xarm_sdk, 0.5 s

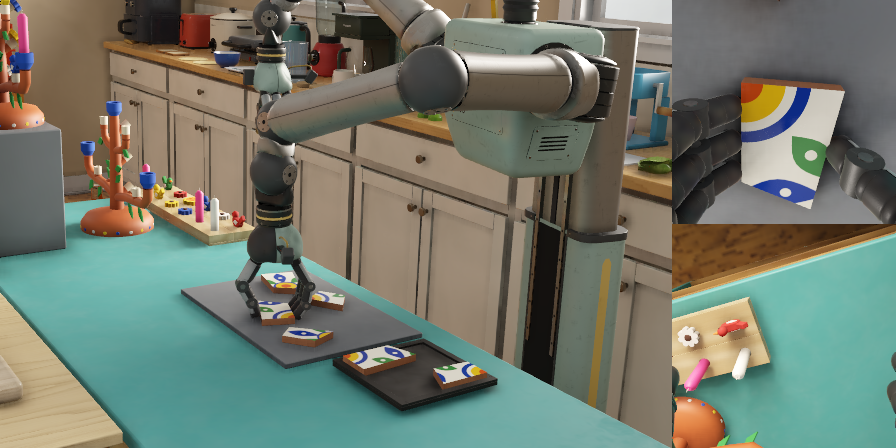R 449 -284 244, 0 0 -100, 0 100 0, 126, tips 0 -75 145, 23 74 147, 0 74 147, -23 74 147. L 571 136 27, -3 0 -100, 99 -14 -3, 50, tips 0 35 145, 23 -33 146, 0 -33 146, -23 -33 147. Base. Camera 1048 1583 599, -36 -89 -27, -93 36 3
right.set_servo_cartesian([449.4, -283.6, 243.7, 179.9, -0.1, 180.0])
right.set_gripper_position(850)
right.move_thumb(0.0, -75.3, 145.1)
right.move_index(23.0, 73.6, 146.7)
right.move_middle(0.0, 73.6, 146.7)
right.move_ring(-23.0, 73.6, 146.7)
left.set_servo_cartesian([571.0, 135.6, 27.4, -178.3, 0.3, 81.7])
left.set_gripper_position(337)
left.move_thumb(0.0, 34.6, 144.7)
left.move_index(23.0, -33.0, 146.5)
left.move_middle(0.0, -33.1, 146.4)
left.move_ring(-23.0, -33.1, 146.7)
base.move(0.0, 0.0, 0.0)

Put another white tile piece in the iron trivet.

right.set_servo_cartesian([449.3, -283.6, 243.8, 179.9, -0.1, 180.0])
left.set_servo_cartesian([570.3, 139.4, 48.8, -178.2, 0.3, 80.9])
left.set_gripper_position(223)
left.move_thumb(0.0, 22.7, 142.6)
left.move_index(23.0, -25.6, 145.4)
left.move_middle(0.0, -25.7, 145.3)
left.move_ring(-23.0, -26.8, 145.5)
base.move(0.0, 0.1, 0.0)
